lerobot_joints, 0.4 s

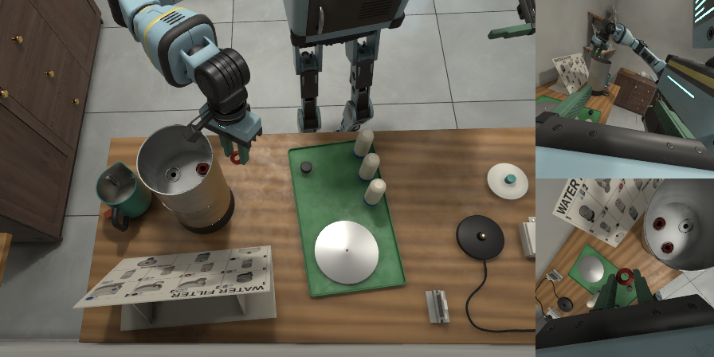R joints 125 59 -104 96 -86 88 78, 498 -378 380, 23 -5 -97, -66 -74 -12, 29. L joints 38 47 -1 123 -48 72 -30, 324 181 470, -7 -99 -9, -99 6 13, 110. Torso joints 512. Base. Camera 869 -331 1148, -37 1 -93, 18 98 -6
{"right_j1.pos": 125.1, "right_j2.pos": 59.2, "right_j3.pos": -103.9, "right_j4.pos": 96.0, "right_j5.pos": -86.1, "right_j6.pos": 88.2, "right_j7.pos": 78.2, "right_grip.pos": 26, "left_j1.pos": 38.3, "left_j2.pos": 47.0, "left_j3.pos": -0.8, "left_j4.pos": 123.2, "left_j5.pos": -48.2, "left_j6.pos": 72.4, "left_j7.pos": -30.0, "left_grip.pos": 100, "t1.pos": 512.3, "forward.pos": 0.0, "left.pos": 0.0, "turn_left.pos": 0.0}

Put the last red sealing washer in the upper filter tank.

{"right_j1.pos": 127.9, "right_j2.pos": 66.3, "right_j3.pos": -106.4, "right_j4.pos": 88.9, "right_j5.pos": -87.1, "right_j6.pos": 93.6, "right_j7.pos": 109.8, "right_grip.pos": 23, "left_j1.pos": 38.2, "left_j2.pos": 47.0, "left_j3.pos": -0.9, "left_j4.pos": 123.1, "left_j5.pos": -48.2, "left_j6.pos": 72.5, "left_j7.pos": -30.0, "left_grip.pos": 100, "t1.pos": 512.8, "forward.pos": 0.0, "left.pos": 0.0, "turn_left.pos": 0.0}
